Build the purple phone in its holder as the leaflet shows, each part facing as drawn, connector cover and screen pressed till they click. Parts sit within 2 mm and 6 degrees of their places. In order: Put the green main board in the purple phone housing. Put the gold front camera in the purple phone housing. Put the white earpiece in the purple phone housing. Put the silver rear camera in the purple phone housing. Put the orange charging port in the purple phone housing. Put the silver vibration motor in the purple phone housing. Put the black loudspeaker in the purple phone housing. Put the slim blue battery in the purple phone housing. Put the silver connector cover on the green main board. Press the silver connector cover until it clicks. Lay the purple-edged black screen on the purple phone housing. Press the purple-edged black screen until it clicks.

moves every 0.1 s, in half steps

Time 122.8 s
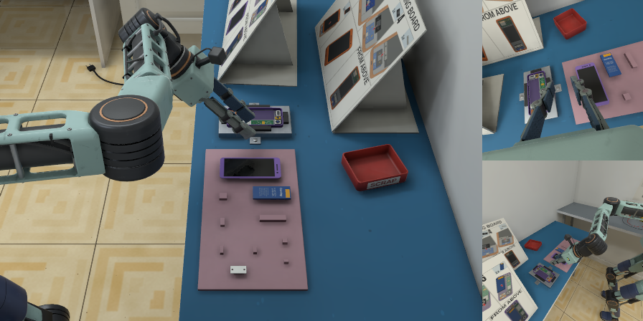C545 R507701480567574500500500400040e465636396

R531500408500502498500e502490411
R531504408e498496410
R531508408500500498500e494496413
R530512416e490498420
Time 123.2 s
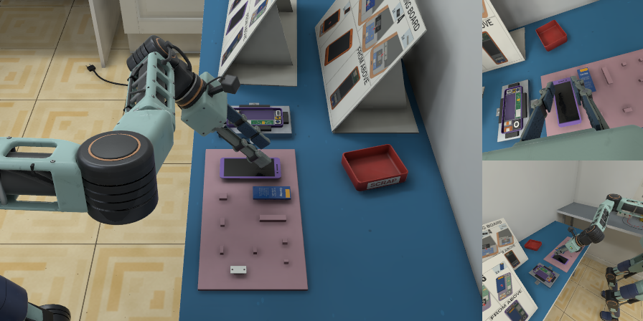C545 R513702462568573501500501400041e465634377

R524520423498500498500e488508428
R520520441
R515524456
R510524473
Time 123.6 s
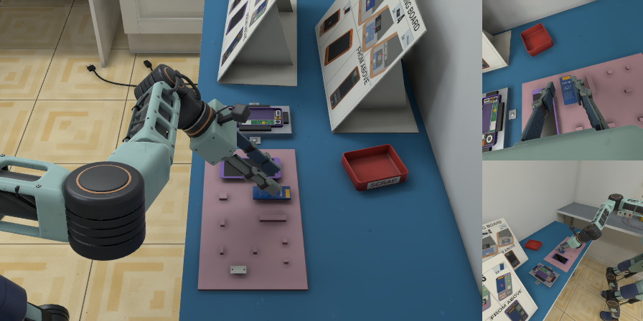C545 R518707448569573500500500400041e463635364

R502518488
R501510496
hold
hold
hold
